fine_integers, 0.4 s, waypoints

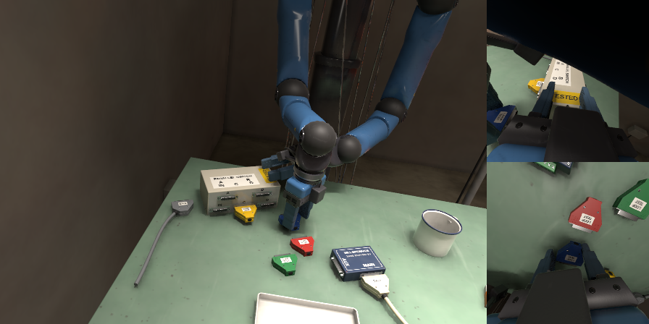R 609 -149 31, -2 -3 -100, 78 -62 0, 54. L 499 -226 91, 33 -92 -23, -94 -34 0, 50. Camera 1300 -272 584, -86 -3 -51, -9 99 10
60871,-14877,3078,28144,13542,-480,5369,49949,-22638,9127,16559,-11695,13074,4965

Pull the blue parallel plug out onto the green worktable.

60971,-13366,2082,28178,13532,-529,6769,49772,-22629,7159,16964,-11987,12684,4965
